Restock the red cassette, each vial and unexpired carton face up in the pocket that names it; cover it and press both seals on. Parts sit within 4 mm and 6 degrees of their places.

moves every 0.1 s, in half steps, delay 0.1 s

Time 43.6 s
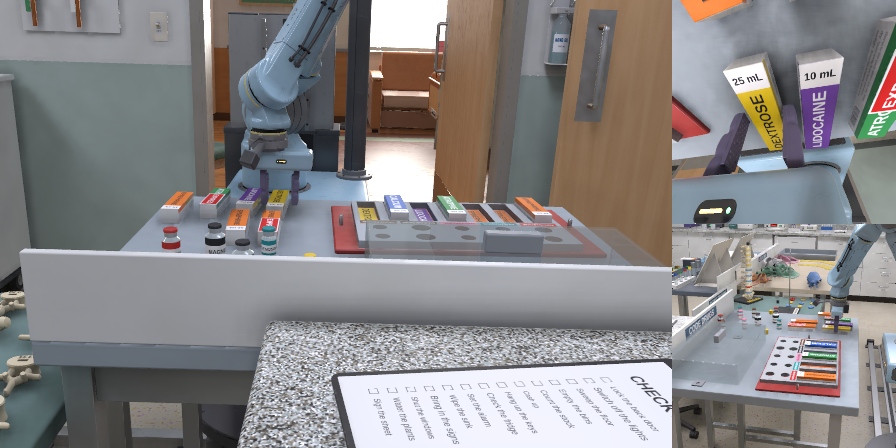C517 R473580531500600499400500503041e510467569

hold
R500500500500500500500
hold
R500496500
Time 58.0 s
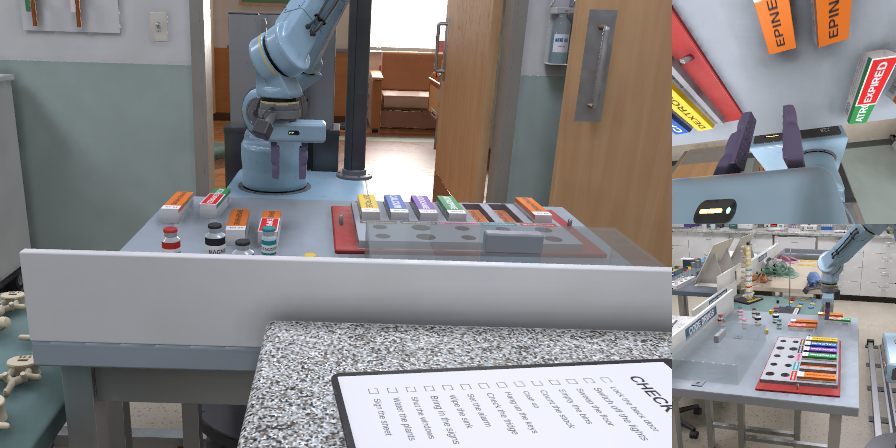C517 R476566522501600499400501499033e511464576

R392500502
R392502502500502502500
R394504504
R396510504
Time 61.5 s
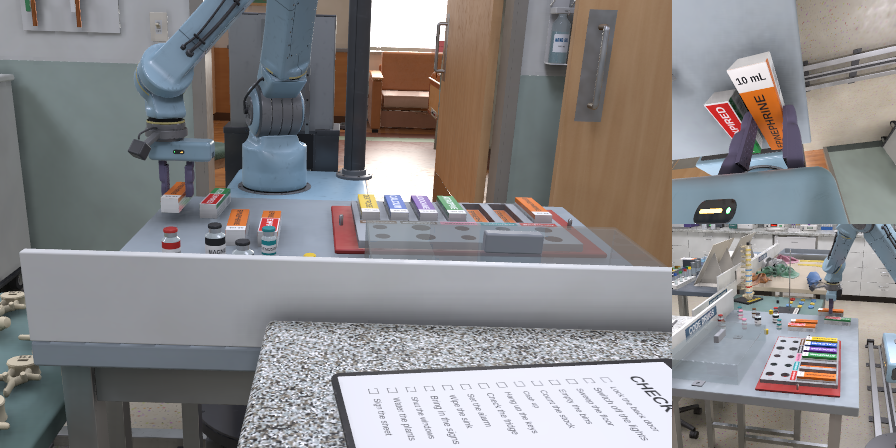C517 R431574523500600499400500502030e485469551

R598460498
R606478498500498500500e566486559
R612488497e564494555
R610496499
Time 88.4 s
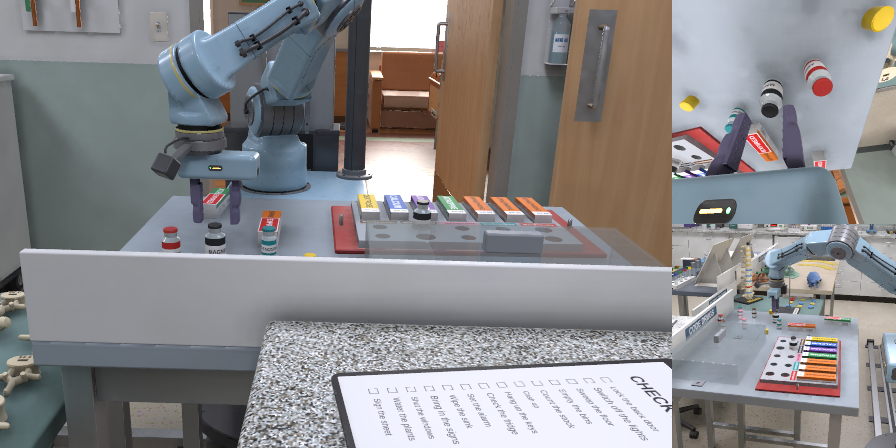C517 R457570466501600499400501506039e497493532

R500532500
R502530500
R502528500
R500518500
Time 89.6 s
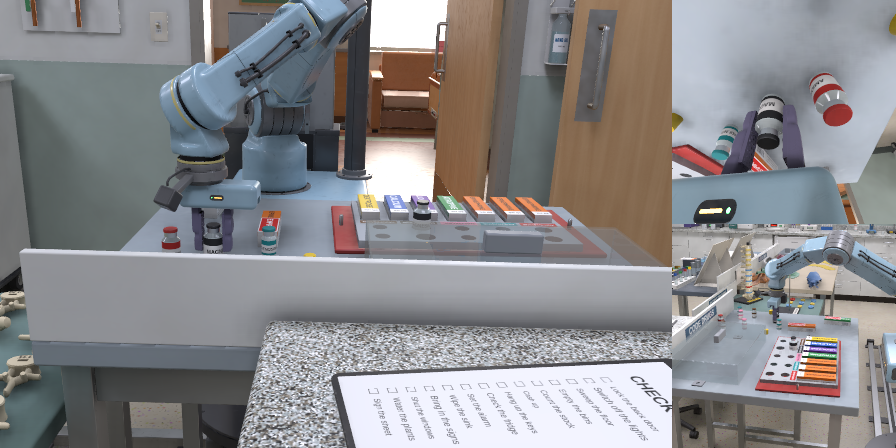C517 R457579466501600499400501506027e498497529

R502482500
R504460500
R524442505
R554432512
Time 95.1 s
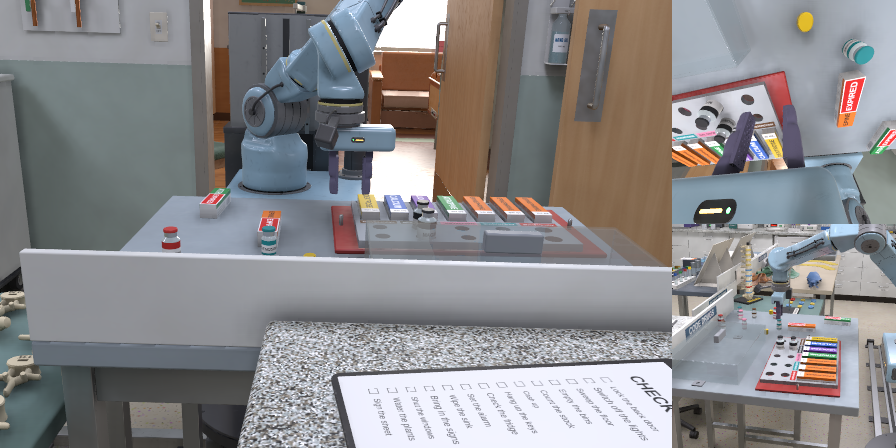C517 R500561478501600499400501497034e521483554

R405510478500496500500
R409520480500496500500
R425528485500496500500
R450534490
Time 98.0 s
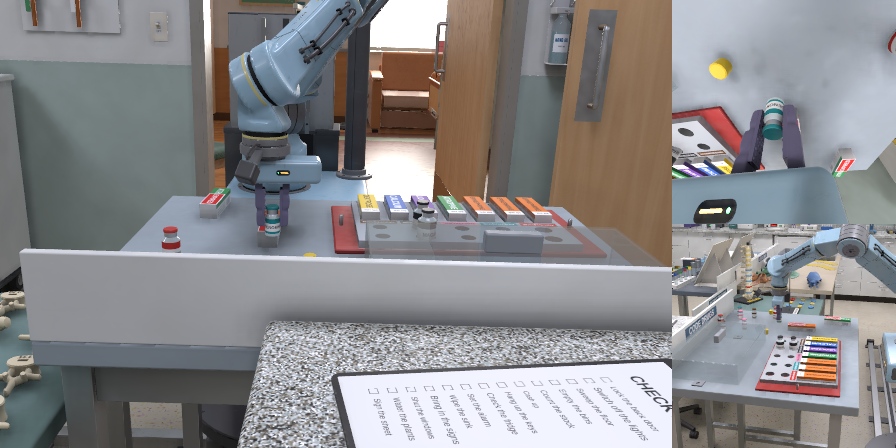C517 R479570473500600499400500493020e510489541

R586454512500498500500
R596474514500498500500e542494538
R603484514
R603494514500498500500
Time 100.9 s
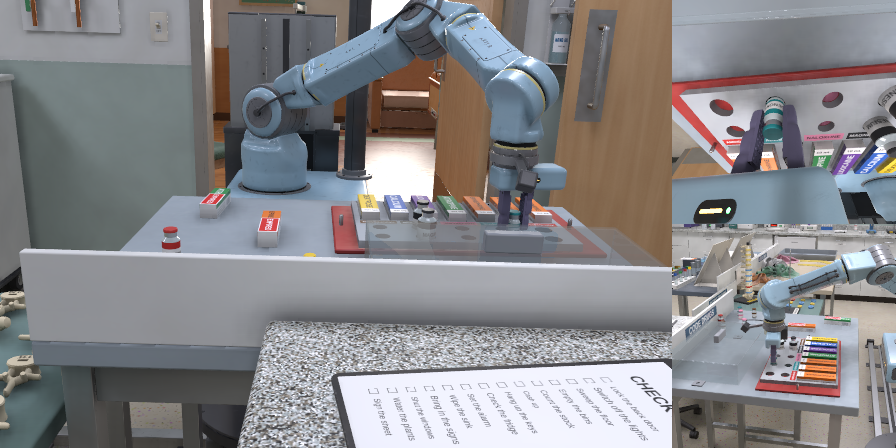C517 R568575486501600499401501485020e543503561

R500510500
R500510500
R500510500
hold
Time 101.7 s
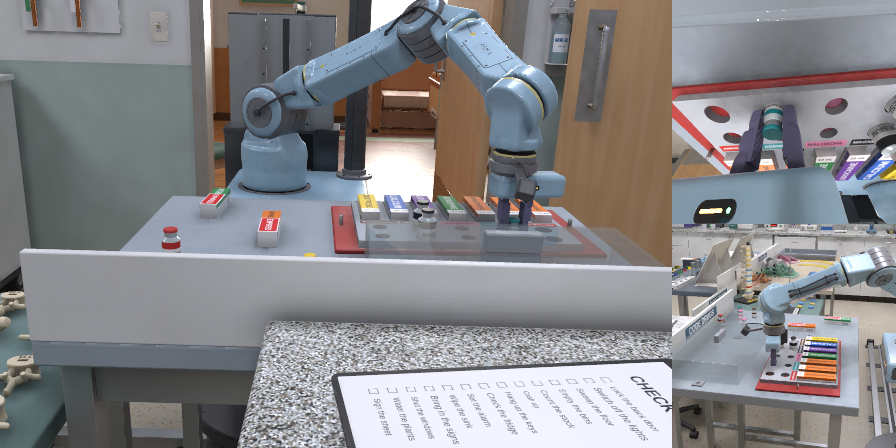C517 R568578486501600499401501485025e544504560

hold
hold
R498498500
R496492500
R496474500
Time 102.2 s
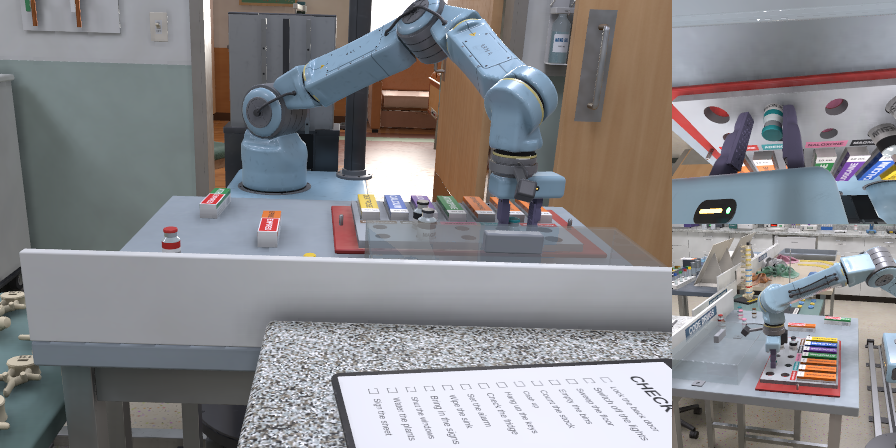C517 R568578486501600499401501485036e544504560

R496456498
R483442485496500498500
R463438468492502498500
R440452451488502500500
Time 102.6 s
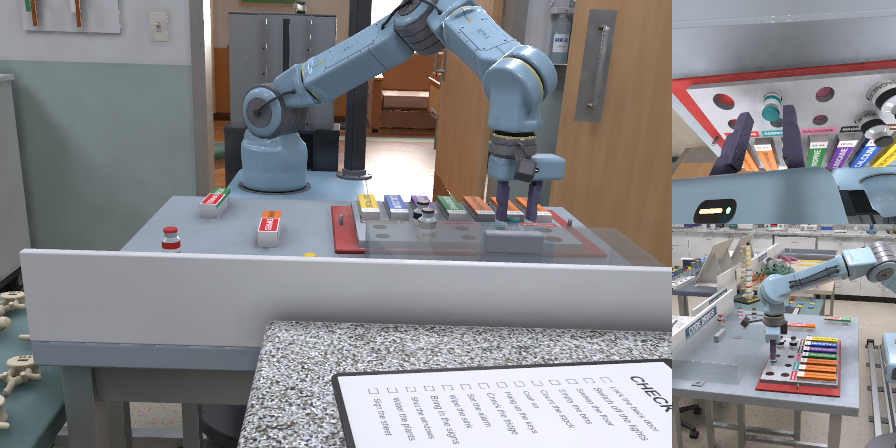C517 R566569484501600498401501485036e542500561

R426472441486502499500
R419484435484502497500
R417492434484502497500
R417496435482502497500e479502473
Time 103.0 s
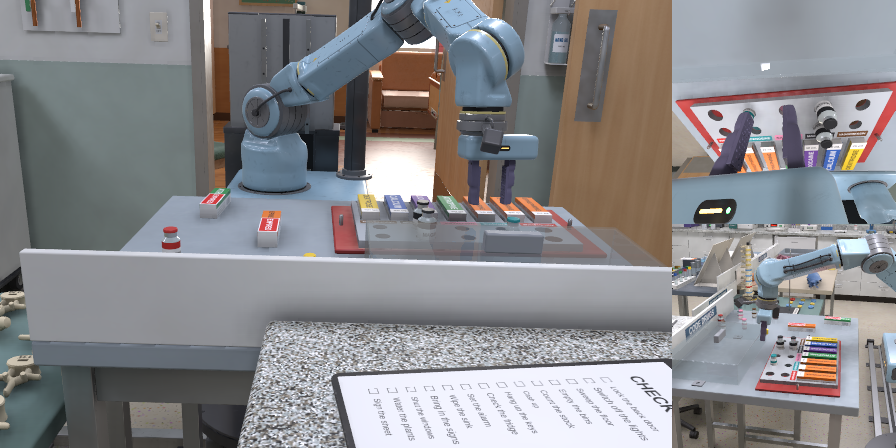C517 R551562472503599488401501486036e535496557

R419498435482502497500
R417500434482502499500
R415500432482504499500
R417500434484502499500
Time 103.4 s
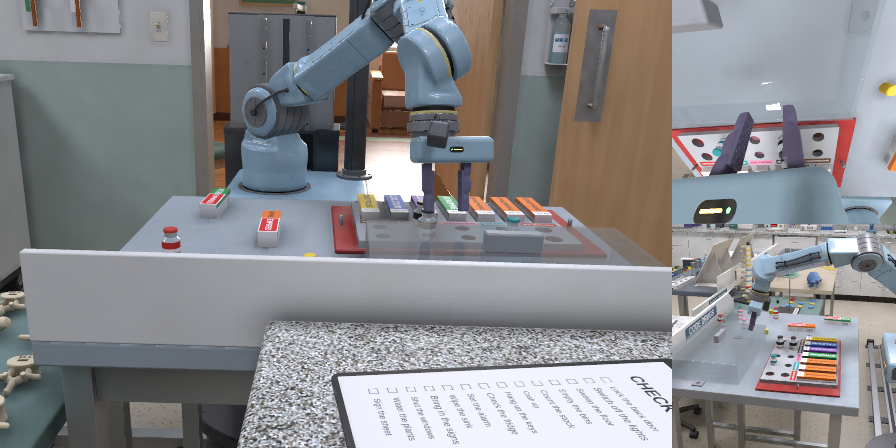C517 R533561458504597475401501488036e530496550

R417498435484502497500
R417498433482502497500
R417498433482502499500
R417498435482502499500
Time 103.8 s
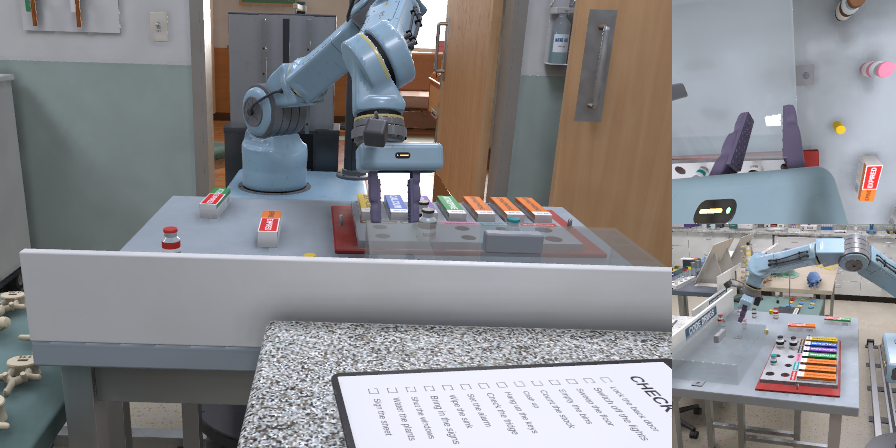C517 R514561443505593463401501490036e521498541

R417500434482502497500
R419498435482502497500
R419502435482502499500
R421508437484502499500
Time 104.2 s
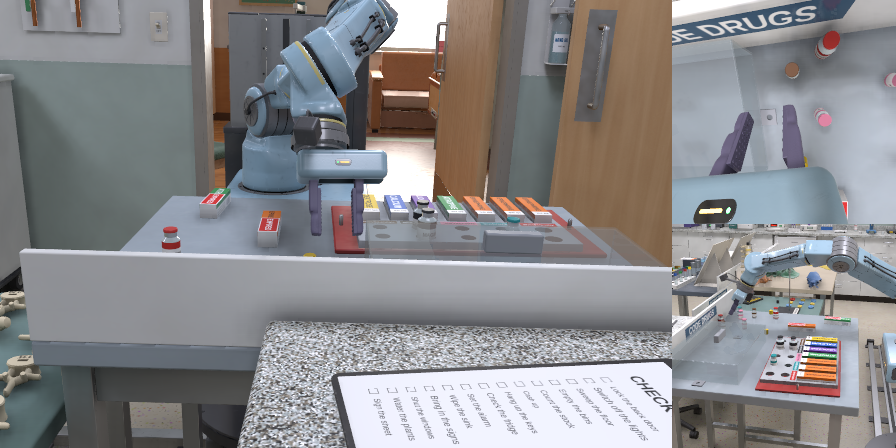C517 R496560428505587451400501491036e510502532

R426512443484502499500
R446520458488502500500
R467522475492502500500
R487516487
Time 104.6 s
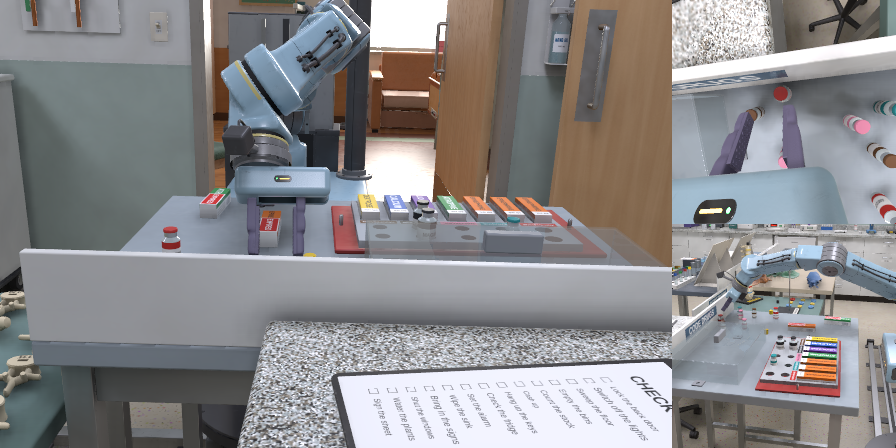C517 R481563416504581442400500493036e499508523

hold
hold
hold
R500500500
R500504494
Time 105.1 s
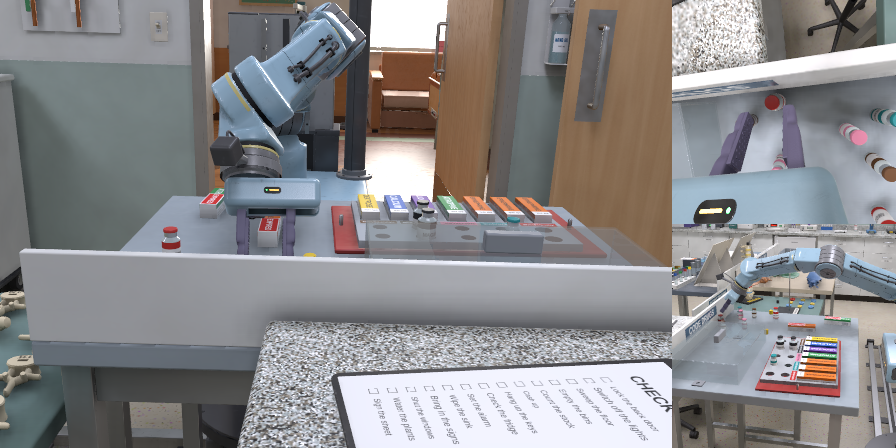C517 R479565414504580440400500493036e498510522

R501510484
R503522478
R503530480
R503534486
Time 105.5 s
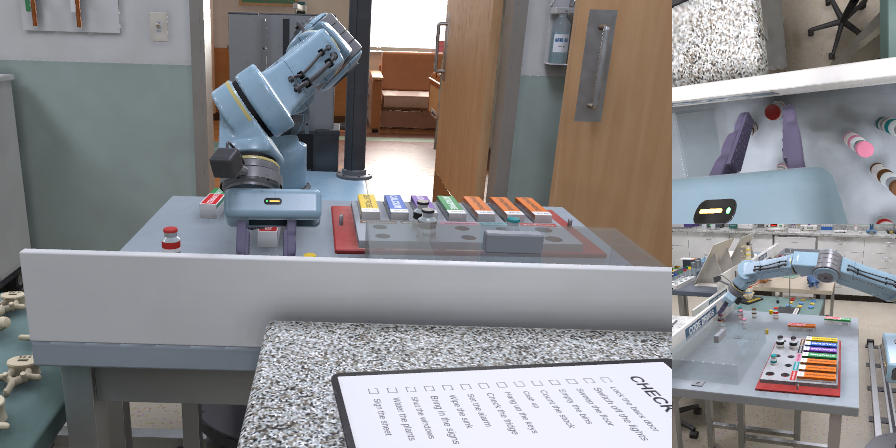C517 R479568411504580441400500493036e496514520

R502534494
R502532500
R502528502
R500522500
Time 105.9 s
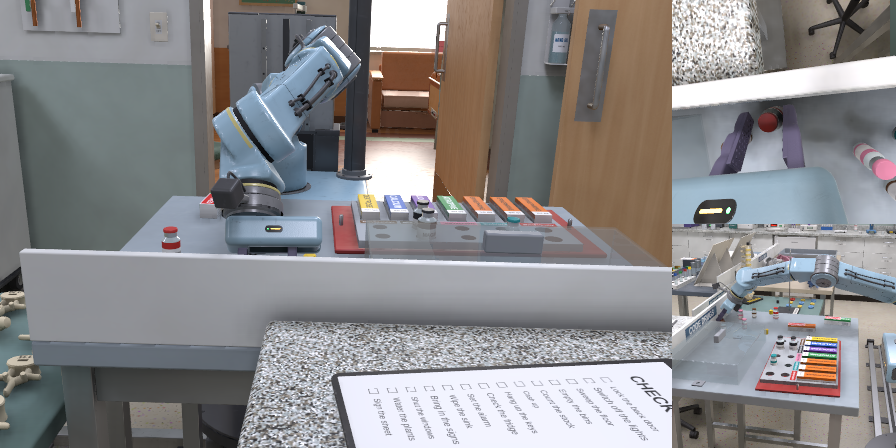C517 R480575410504580441400500493036e496519518

hold
R500502500
hold
hold
R500500500500500500486
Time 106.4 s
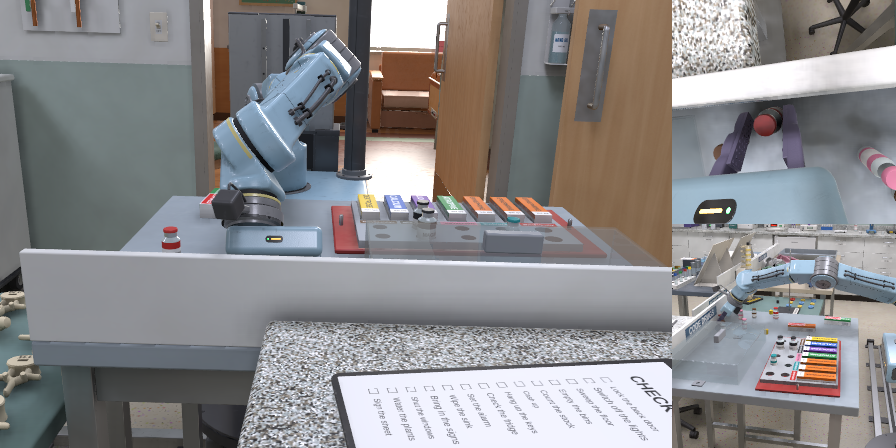C517 R480578410504580440400500493036e496520518

hold
hold
hold
hold
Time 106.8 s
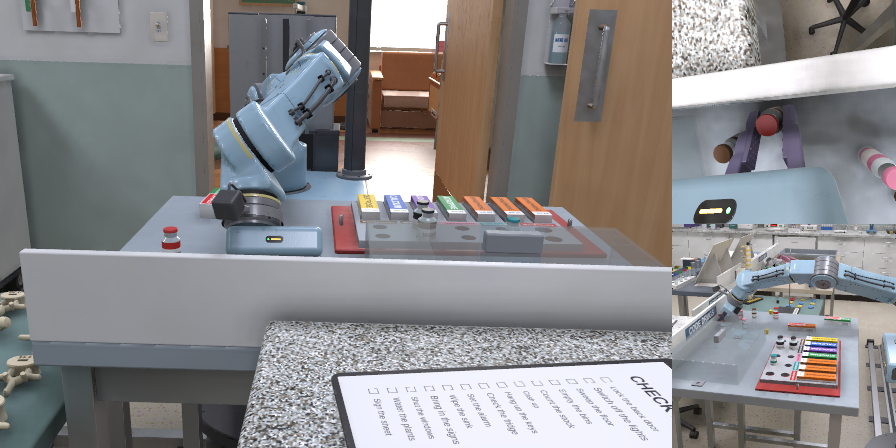C517 R480578410504580440400500493024e496520518

hold
R500488500
R500466500
R510442506
R523426515
R543422530
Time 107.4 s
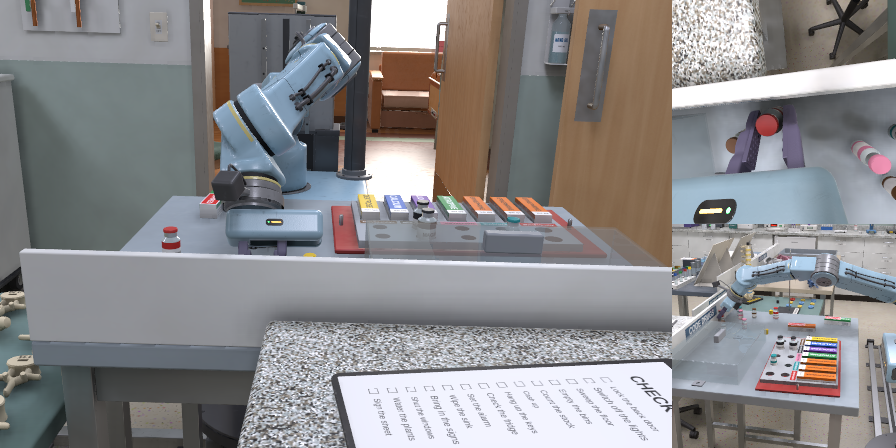C517 R480571410504580440400500493024e496517519

R560438545
R578456555
R586474560
R584488560
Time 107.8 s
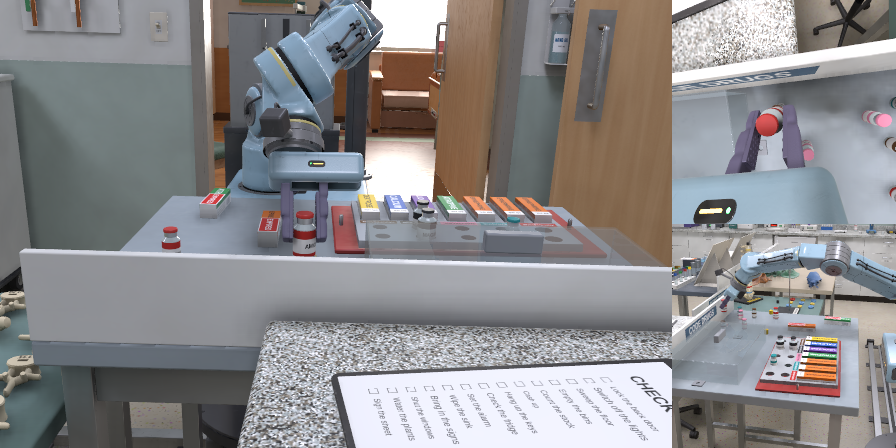C517 R493557420505580440400501493024e507504529

R586496560
R586498560
R588500562
R588500562
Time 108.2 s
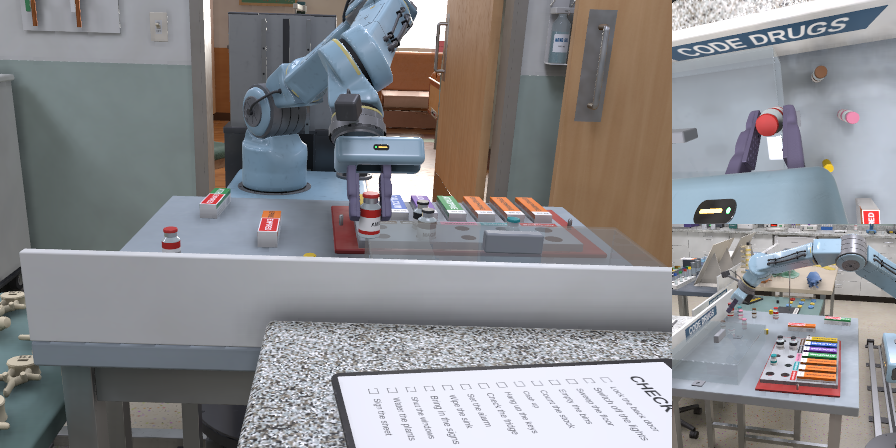C517 R512555433504580440400501493024e522498542

R584500562
R588500562
R586500562
R588502562
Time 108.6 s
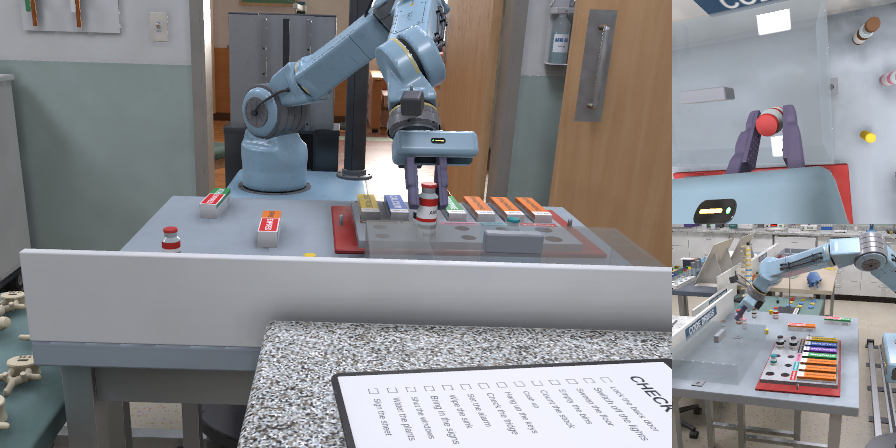C517 R530555446504580440400501493024e534495556

R588500562
R588502562
R586500562500502500500
R588502562
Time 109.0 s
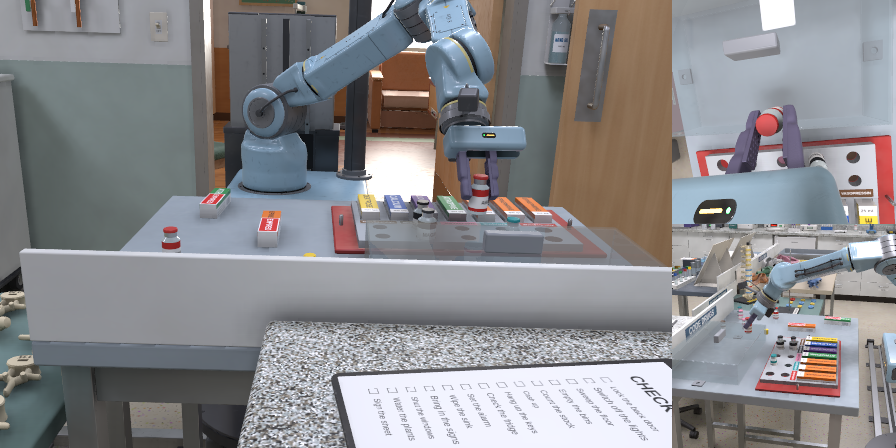C517 R549556460504580441400501493024e544496569

R588504560
R588508560
R586516560
R576530555
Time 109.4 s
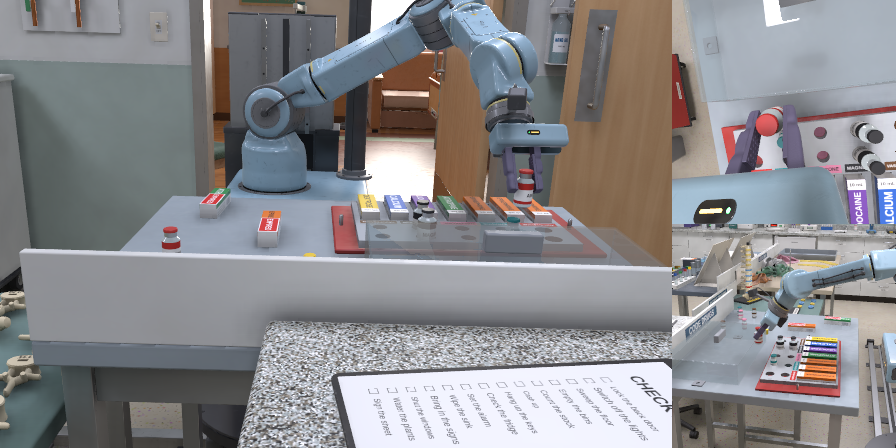C517 R569557474504580441400501494024e553500583

R566548549
R549556534
R525552517
R508538504
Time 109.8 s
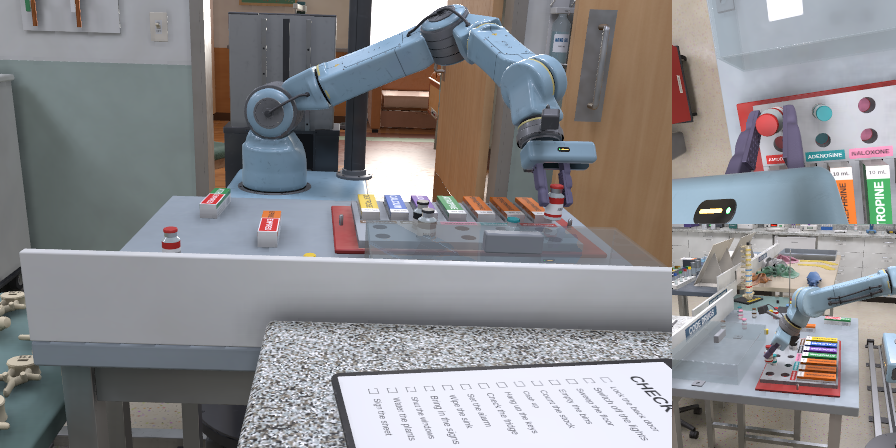C517 R583566484504580441400501494024e559508591

hold
R498502500
hold
hold
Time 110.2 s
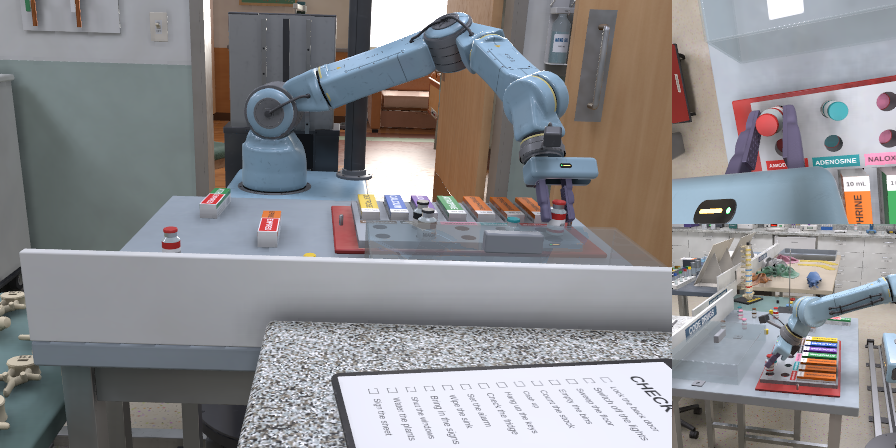C517 R584571485504580441400501494024e560510591

R500502500
R500504500
R500508500
R500510500
R500510500
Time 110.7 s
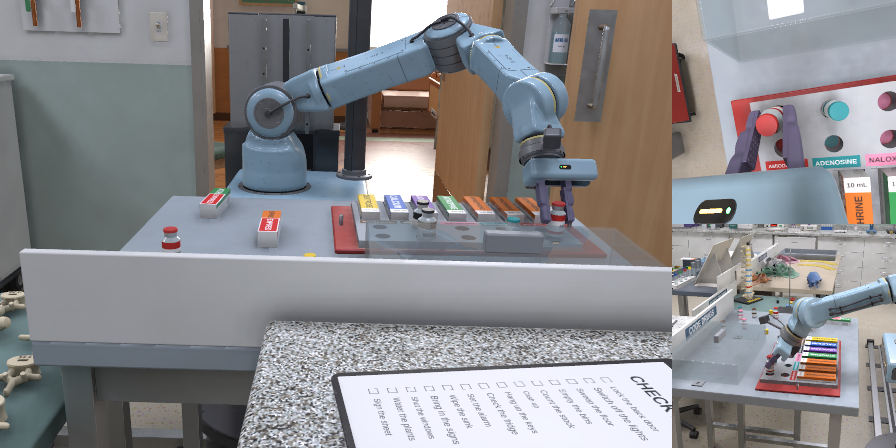C517 R584572485504581441400501494024e560511591

R500510500
R500512500
R500512500
R500512502
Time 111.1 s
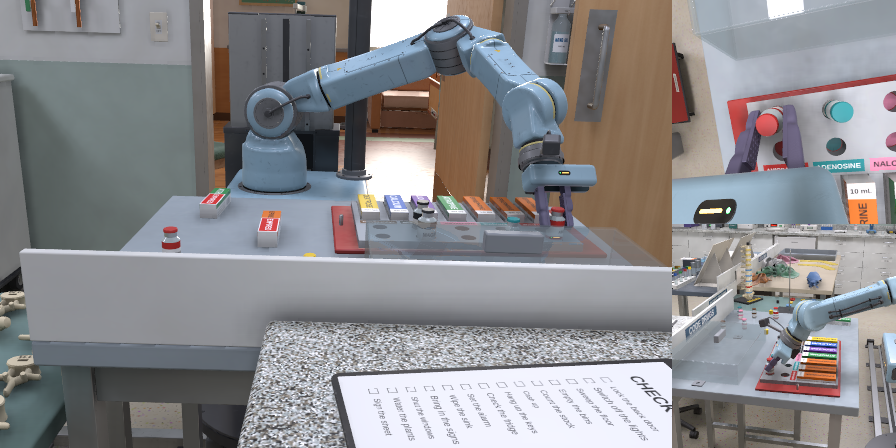C517 R584574485504581441400501494024e561512591

R500510502
R500508500
hold
hold
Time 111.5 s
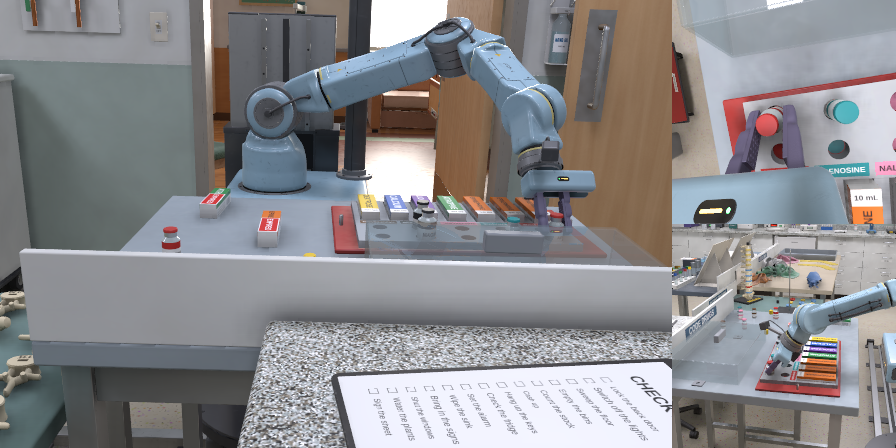C517 R584576485504580441400501494024e561513591

R500500500
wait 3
R500500500500500500512
hold
hold
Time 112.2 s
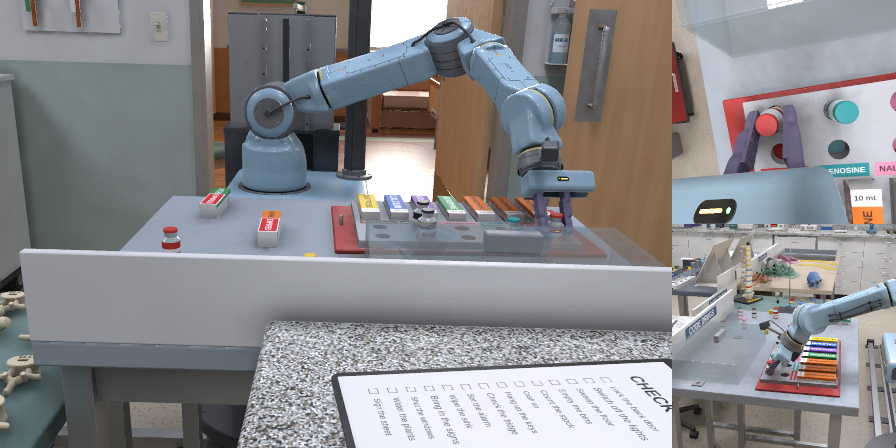C517 R584576485504581441400501494030e561513591

hold
hold
R498500500
R496492500
R498472500
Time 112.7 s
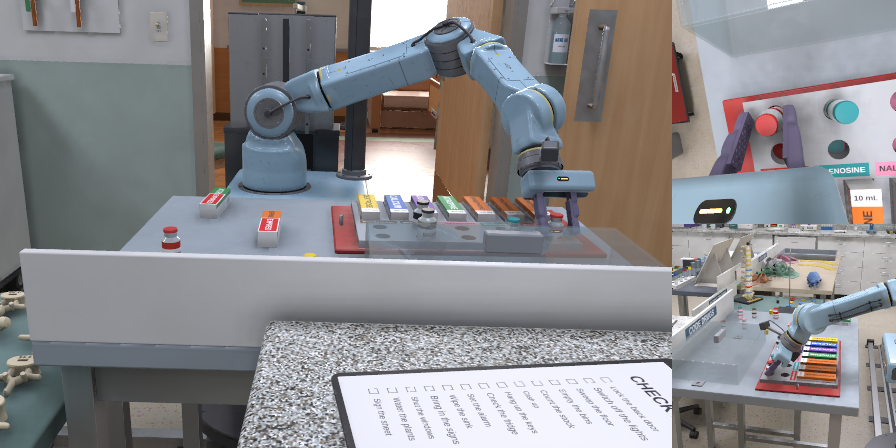C517 R584576485504581441400501494036e561513591

R494450498
R478434495504500500500
R452434492506500500500
R424454489510502500500
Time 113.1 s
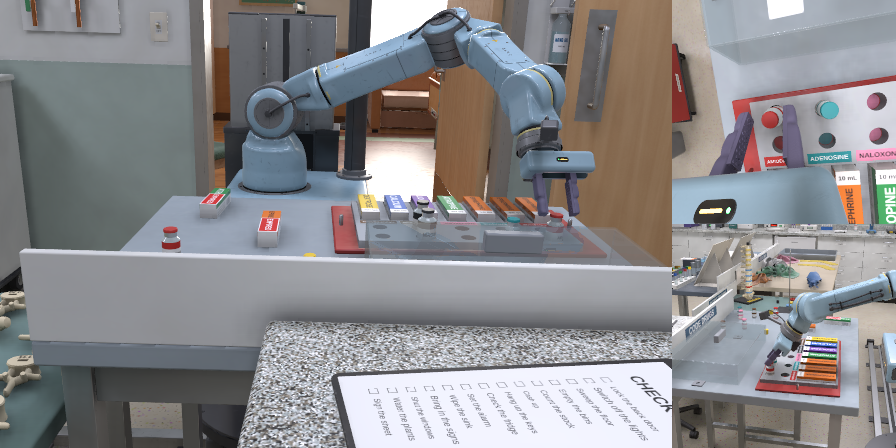C517 R582566485504581442400501494036e559507591

R406474486512502500500
R399488484514500501500
R397494484514500501500
R397498484514502501500
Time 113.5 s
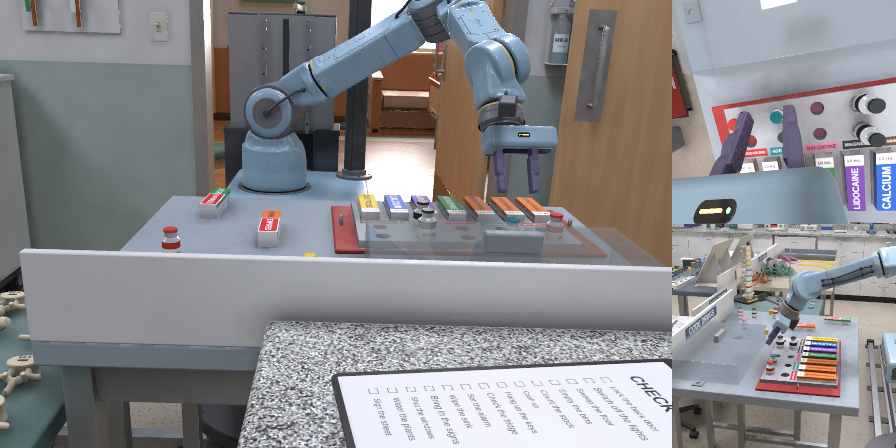C517 R563559482504586448400501495036e550494586

R397500484514502501500
R395500484514500501500
R395502484514500501500
R397502486512502500500
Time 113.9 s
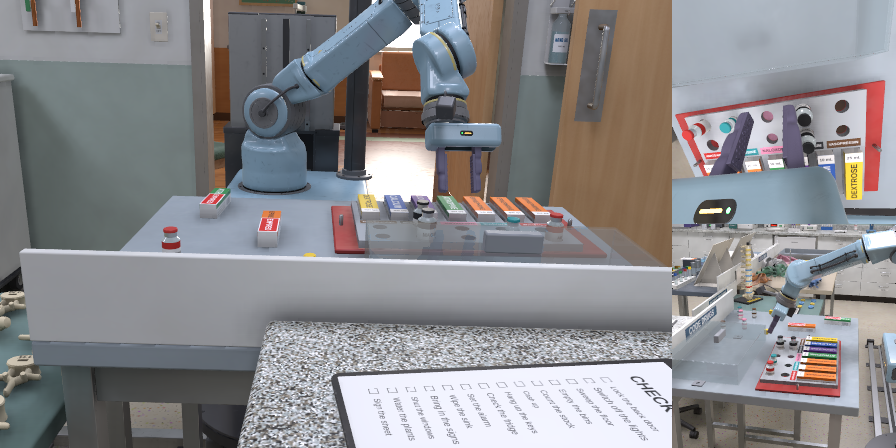C517 R540559478503590457400501495036e540486577

R397500484512502500500
R397500486514500501500
R397500484514500501500
R397500484514502501500
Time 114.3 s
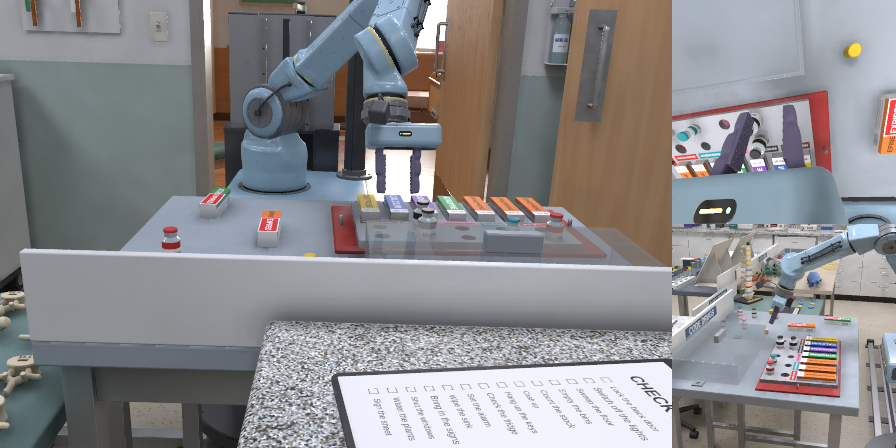C517 R517559474503594466400501496036e529482566

R399500484514502501500
R397500484512502500500
R397500484512500500500
R399500486514500501500
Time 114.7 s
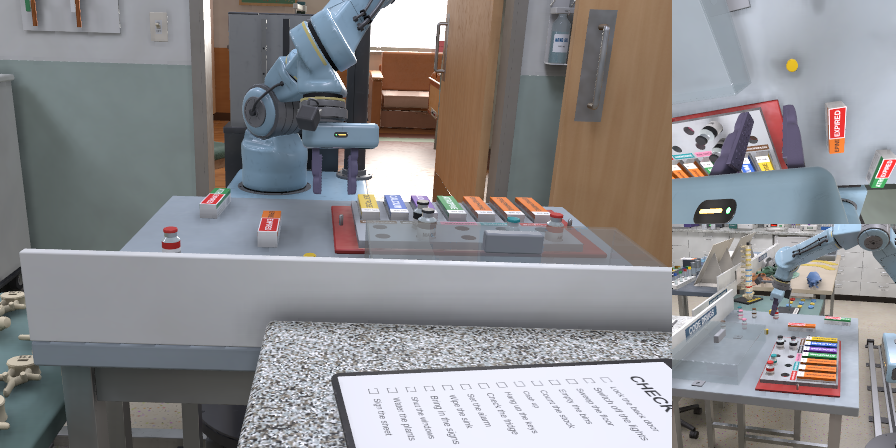C517 R494559471502597476400501497036e518481555

R397502486514502501500e450516448
R397502484512502500500
R397502484514500501500
R399504484514500501500
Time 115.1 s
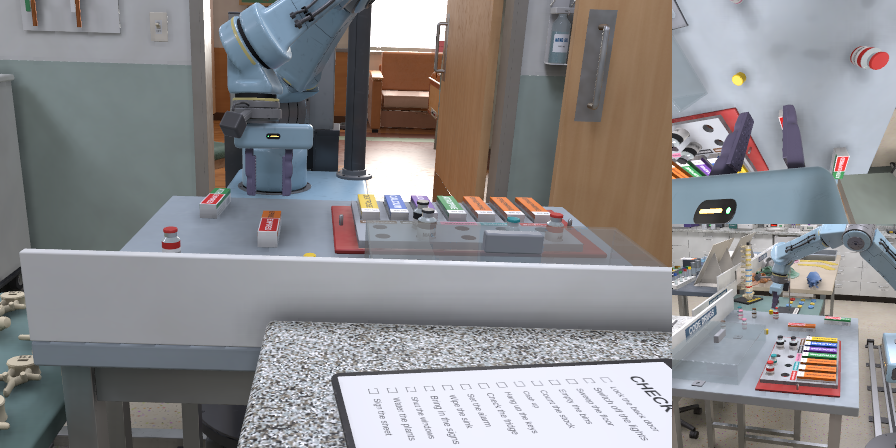C517 R472560467501599486400501498036e506484544

R401510484512500500500
R402518486512502500500
R418524489510502500500
R446530492506500500500
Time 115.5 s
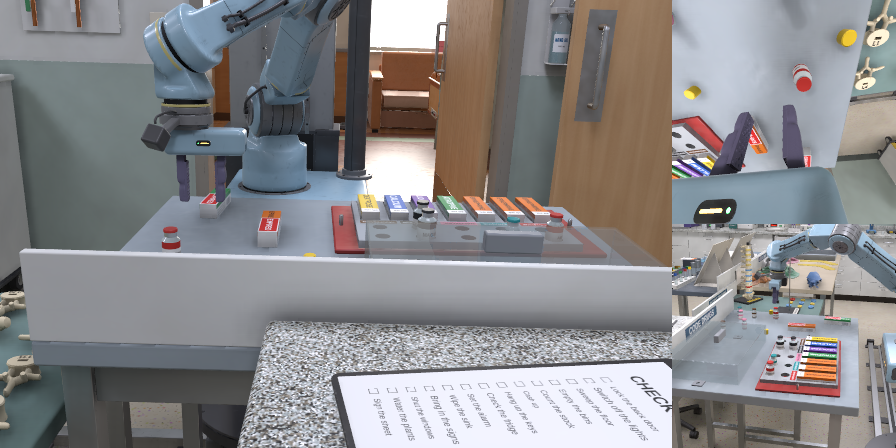C517 R450562464501600496400501498036e492489532

R472528495
hold
R498504500
hold
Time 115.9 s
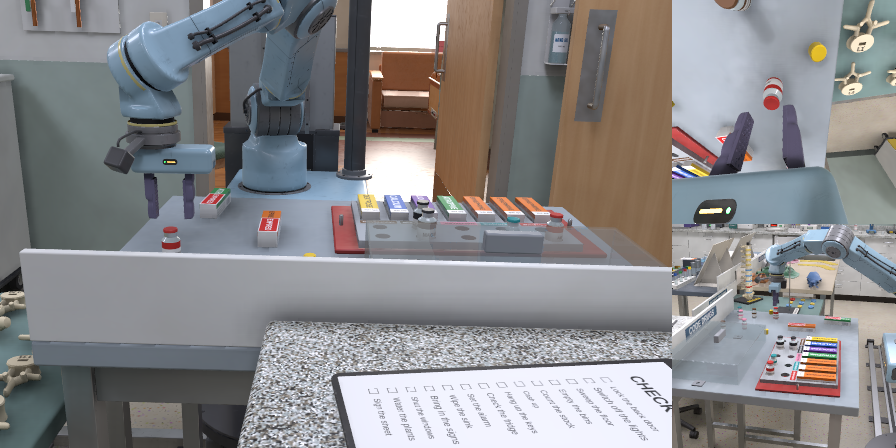C517 R442567463501600498400501498036e486494528

R500500500
R500504500
R500514500502500500500
R500524500
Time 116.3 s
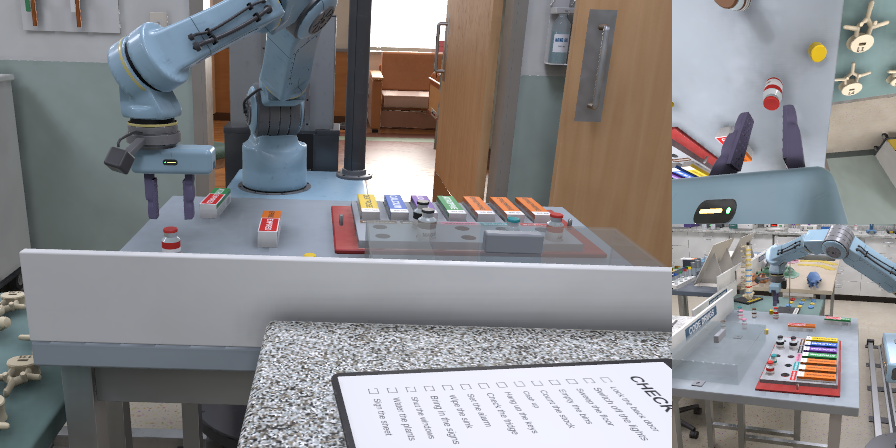C517 R442567463501600498400501498036e486494528

R500530498
R502532500
R502532500
R502530500
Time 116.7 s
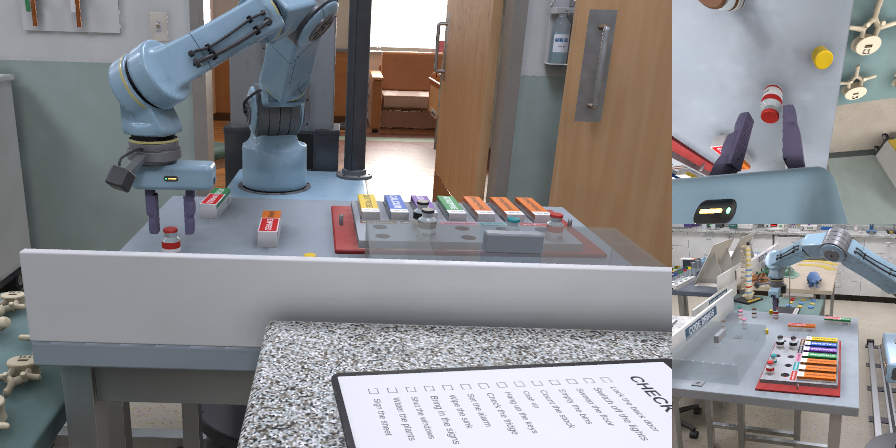C517 R442573463501600499400501498036e487497526

R502526500
R502522500
R500512500
hold
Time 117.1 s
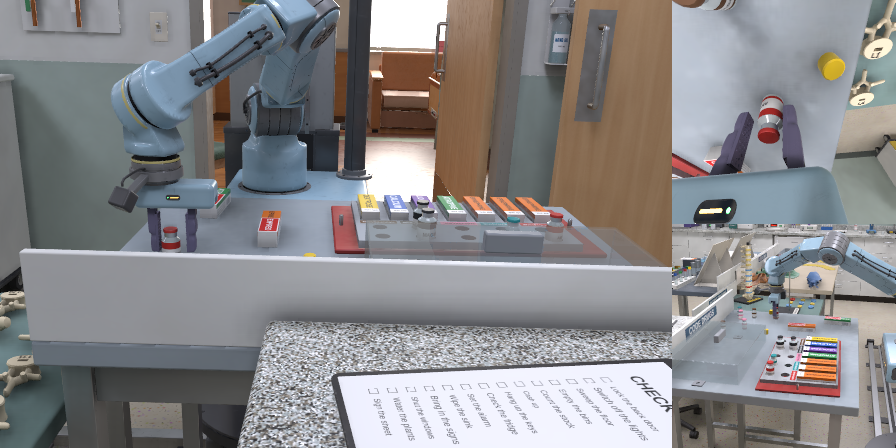C517 R442579463501600499400501498036e487500524

hold
R500498500
hold
R500500500500500502486
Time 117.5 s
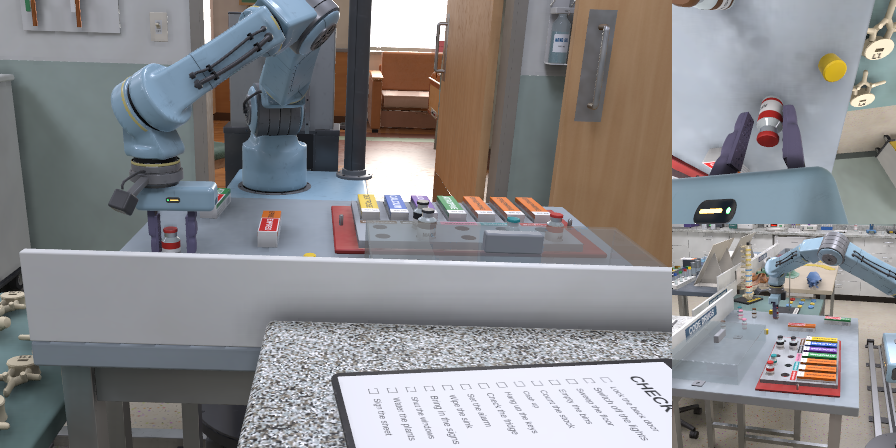C517 R442579463501600499400501498036e487500524

R500500500
hold
hold
R500498500
R502482500
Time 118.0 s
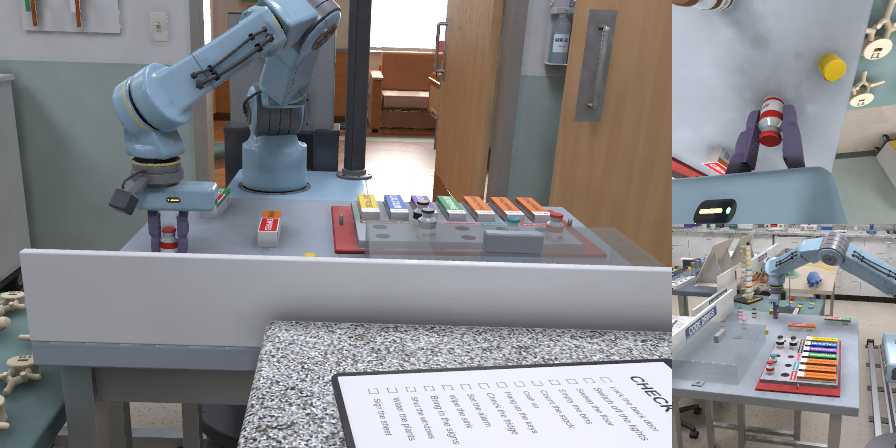C517 R442579463500600499400500498024e488500524

R504460500
R520438505
R540426510
R565432517
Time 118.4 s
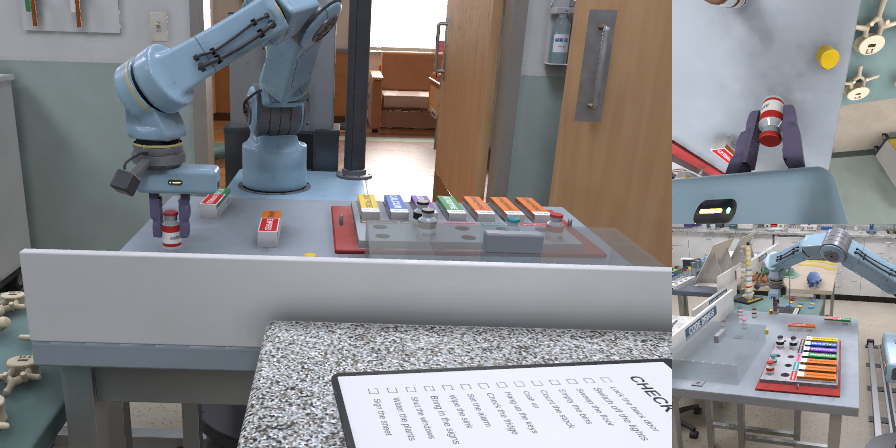C517 R444572463500600499400500498024e488496527

R587450522500498500500
R601470524
R603484524e564480543
R603494524500498500500e562488541
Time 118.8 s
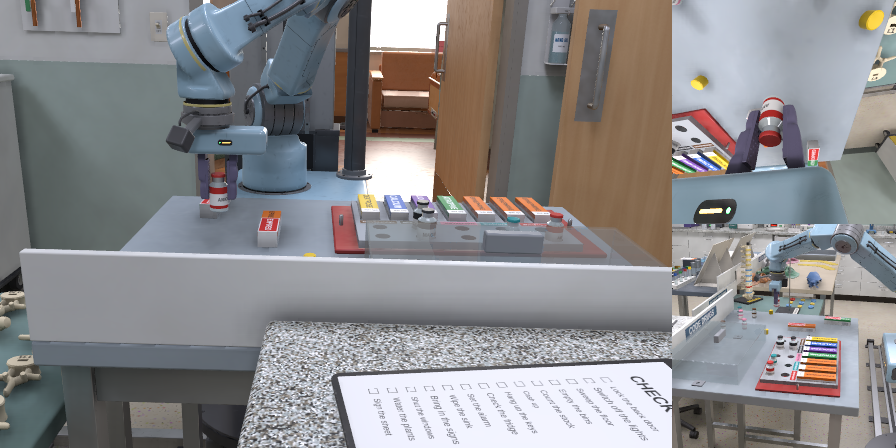C517 R462560467500600499400500497024e499487537

R605498526e558488542
R605500526e554490542
R605500524502498500500e550492540
R605500524e548496540
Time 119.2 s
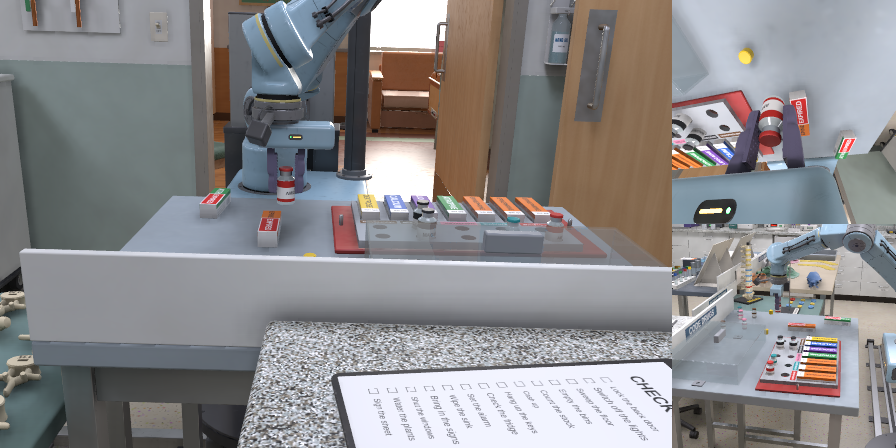C517 R485559473500600499400500496024e512484547

R605500526500498498500
R603500526
R603500524500498500500
R605500524
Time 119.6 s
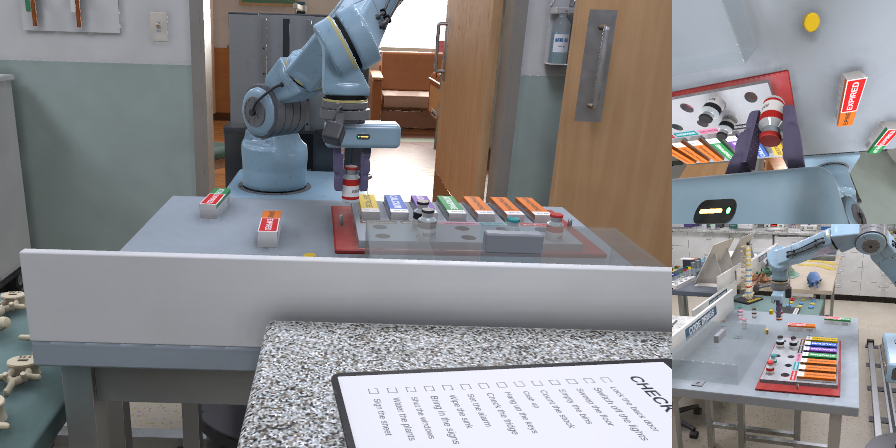C517 R508559479501600499400501495024e522483555

R605502526500498500500
R603500526
R607500524500498498500
R603500524
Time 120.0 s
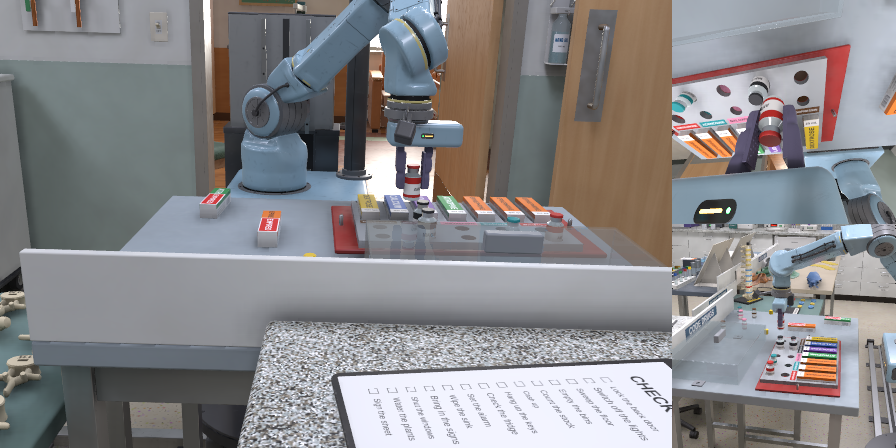C517 R531559485501600499400501493024e530485563

R603502526500498500500
R607502526
R605502524500498500500
R603508524
